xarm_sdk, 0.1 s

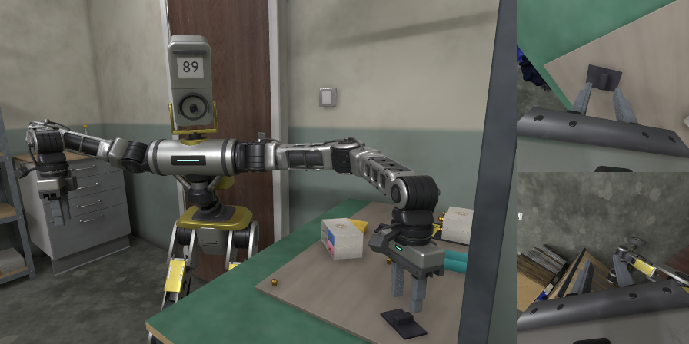R 349 -270 154, 0 0 -100, -89 -45 0, 36. L 453 576 67, 0 0 -100, -91 -42 0, 39. Base. Camera 1009 408 434, -96 -19 -21, -19 98 -3
right.set_servo_cartesian([348.9, -270.4, 154.5, 180.0, 0.0, -63.5])
right.set_gripper_position(282)
left.set_servo_cartesian([452.7, 576.5, 66.7, -179.8, 0.1, -64.9])
left.set_gripper_position(303)
base.move(0.0, 0.0, 0.0)

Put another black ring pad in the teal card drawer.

right.set_servo_cartesian([349.0, -270.3, 154.4, 180.0, 0.0, -63.5])
left.set_servo_cartesian([454.2, 574.7, 47.7, -179.9, 0.1, -64.8])
